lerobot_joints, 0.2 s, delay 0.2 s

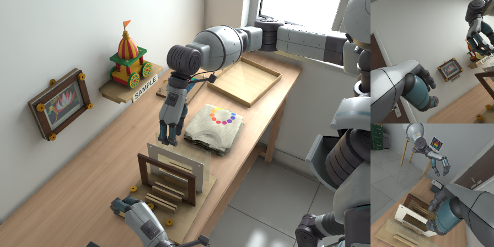R joints 94 23 -74 106 86 -68 -16, 578 160 254, 0 -1 -100, -8 100 -1, 25, tips 21 35 153, 33 82 155, 9 81 155. L joints 122 112 -129 129 -81 -20 150, 534 472 247, 75 -15 -64, -63 13 -77, 24, tips 21 -35 153, 30 -80 155, 6 -80 155. Torso joints 490. Base. Camera 115 820 1112, 38 -60 -71, -85 -53 -1
{"right_j1.pos": 93.7, "right_j2.pos": 23.4, "right_j3.pos": -73.6, "right_j4.pos": 106.0, "right_j5.pos": 86.3, "right_j6.pos": -67.8, "right_j7.pos": -16.4, "right_grip.pos": 21, "right_thumb_x.pos": 21.0, "right_thumb_y.pos": 35.3, "right_thumb_z.pos": 153.1, "right_index_x.pos": 33.4, "right_index_y.pos": 81.5, "right_index_z.pos": 154.6, "right_middle_x.pos": 8.6, "right_middle_y.pos": 80.7, "right_middle_z.pos": 154.8, "left_j1.pos": 121.9, "left_j2.pos": 112.3, "left_j3.pos": -129.4, "left_j4.pos": 128.9, "left_j5.pos": -81.1, "left_j6.pos": -20.1, "left_j7.pos": 150.3, "left_grip.pos": 21, "left_thumb_x.pos": 21.4, "left_thumb_y.pos": -35.3, "left_thumb_z.pos": 153.3, "left_index_x.pos": 30.2, "left_index_y.pos": -79.9, "left_index_z.pos": 154.5, "left_middle_x.pos": 6.2, "left_middle_y.pos": -80.4, "left_middle_z.pos": 154.7, "t1.pos": 490.1, "forward.pos": 0.0, "left.pos": 0.0, "turn_left.pos": 0.0}

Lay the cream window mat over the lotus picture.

{"right_j1.pos": 92.7, "right_j2.pos": 21.9, "right_j3.pos": -75.3, "right_j4.pos": 105.9, "right_j5.pos": 84.1, "right_j6.pos": -66.0, "right_j7.pos": -15.2, "right_grip.pos": 22, "right_thumb_x.pos": 20.9, "right_thumb_y.pos": 34.9, "right_thumb_z.pos": 153.3, "right_index_x.pos": 33.4, "right_index_y.pos": 81.3, "right_index_z.pos": 154.9, "right_middle_x.pos": 8.6, "right_middle_y.pos": 80.9, "right_middle_z.pos": 154.9, "left_j1.pos": 121.9, "left_j2.pos": 112.3, "left_j3.pos": -129.4, "left_j4.pos": 128.8, "left_j5.pos": -81.4, "left_j6.pos": -20.1, "left_j7.pos": 150.6, "left_grip.pos": 20, "left_thumb_x.pos": 21.3, "left_thumb_y.pos": -34.9, "left_thumb_z.pos": 153.3, "left_index_x.pos": 30.2, "left_index_y.pos": -79.9, "left_index_z.pos": 154.5, "left_middle_x.pos": 6.2, "left_middle_y.pos": -80.5, "left_middle_z.pos": 154.8, "t1.pos": 490.2, "forward.pos": 0.0, "left.pos": 0.0, "turn_left.pos": 0.0}
